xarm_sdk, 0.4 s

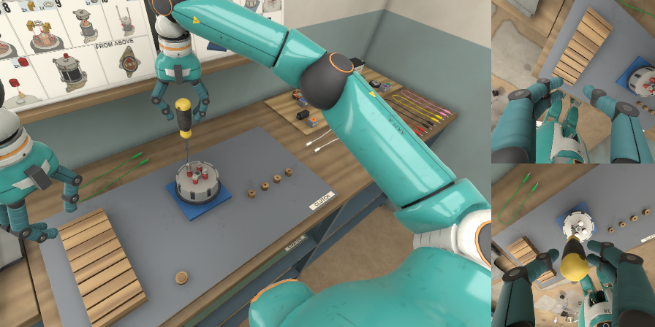R 597 -86 313, -1 -1 -100, -44 -90 1, 42, tips 0 -30 145, 12 29 147, -12 29 147. L 478 209 292, 0 0 -100, 50 -87 0, 30, tips 0 24 145, 12 -23 147, -12 -23 147. Base. Camera 130 133 692, 50 -47 -73, -60 -79 9
right.set_servo_cartesian([597.2, -85.6, 312.8, 179.3, 0.1, -26.0])
right.set_gripper_position(283)
right.move_thumb(0.0, -30.2, 145.5)
right.move_index(11.5, 29.1, 146.8)
right.move_middle(-11.5, 28.7, 146.9)
left.set_servo_cartesian([478.5, 208.6, 292.4, -179.9, 0.2, 29.7])
left.set_gripper_position(199)
left.move_thumb(0.0, 23.8, 145.2)
left.move_index(11.5, -22.8, 146.6)
left.move_middle(-11.5, -23.0, 146.8)
base.move(0.0, 0.0, 0.0)

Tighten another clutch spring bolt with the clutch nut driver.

right.set_servo_cartesian([595.5, -84.9, 312.7, 179.5, 0.5, 28.9])
right.set_gripper_position(285)
right.move_thumb(0.0, -30.3, 145.4)
right.move_index(11.5, 29.2, 146.7)
right.move_middle(-11.5, 28.6, 147.0)
left.set_servo_cartesian([478.5, 208.8, 292.2, -179.9, 0.2, 29.7])
left.move_thumb(0.0, 23.9, 145.2)
left.move_index(11.5, -22.2, 146.5)
